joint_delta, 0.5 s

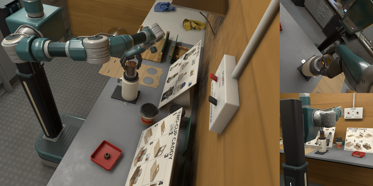R joints 101 -2 -103 58 -50 113 43, 488 79 225, 0 -1 -100, -94 -33 0, 50, tips 16 14 124, 24 79 125, 6 79 125, -10 42 56, -22 42 51. Torso joints 691. Base. Camera 689 -745 912, -12 68 -72, 96 25 8

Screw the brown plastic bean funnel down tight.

R515660492650615197963485t503530493i498484497m500484496r500500500l500500500 B500500500
